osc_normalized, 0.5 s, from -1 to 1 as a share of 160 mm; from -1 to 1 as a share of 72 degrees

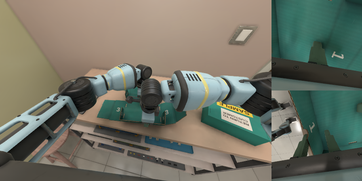R 414 -22 55, 4 0 -100, 100 -2 4, 40. L 544 9 16, -28 -1 -96, 96 -1 -28, 0. Base. Head 6 44. Camera 188 8 480, 71 7 -70, 10 -99 0

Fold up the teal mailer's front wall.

[0.003, -0.004, -0.202, -0.002, 0.029, -0.003, 0.55, 0.000, 0.000, 0.000, 0.000, 0.000, 0.000, 0.99, 0.000, 0.000, 0.000, 0.000, 0.000]
